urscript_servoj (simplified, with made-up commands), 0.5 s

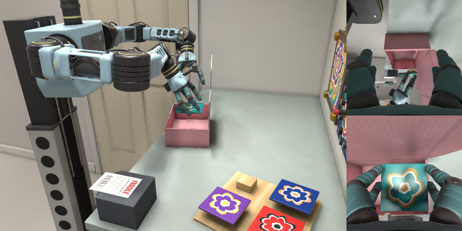R joints 87 22 -94 115 -127 90 6, 470 -14 142, 54 -3 -84, -4 -100 0, 76, tips 19 -46 131, 19 46 131, -19 52 131, -19 -52 131. L joints 64 79 -67 112 -67 69 27, 433 235 155, 5 -57 -82, 100 2 5, 112, tips 19 66 131, 19 -66 131, -19 -66 131, -19 66 131. Torso joints 699. Base. Camera 526 -957 517, -13 91 -40, 99 12 -5
right: servoj([1.5169, 0.3895, -1.6438, 1.9998, -2.2239, 1.5649, 0.1066])
right: rq_move(81)
right: set_thumb([0.019, -0.046, 0.131])
right: set_index([0.019, 0.046, 0.131])
right: set_middle([-0.019, 0.052, 0.131])
right: set_ring([-0.019, -0.052, 0.131])
left: servoj([1.1215, 1.3727, -1.1736, 1.9574, -1.1609, 1.2010, 0.4688])
left: rq_move(0)
left: set_thumb([0.019, 0.066, 0.131])
left: set_index([0.019, -0.066, 0.131])
left: set_middle([-0.019, -0.066, 0.131])
left: set_ring([-0.019, 0.066, 0.131])
set_torso([0.699])
set_base([0.000, 0.000, 0.0000])

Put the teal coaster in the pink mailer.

right: servoj([1.5072, 0.1948, -1.6521, 1.8479, -2.2618, 1.5812, 0.1433])
right: set_index([0.019, 0.047, 0.131])
right: set_middle([-0.019, 0.007, 0.124])
right: set_ring([-0.019, -0.007, 0.124])
left: servoj([1.1220, 1.3716, -1.1734, 1.9593, -1.1616, 1.2002, 0.4718])
left: set_middle([-0.019, -0.065, 0.131])
set_base([0.000, 0.000, 0.0003])
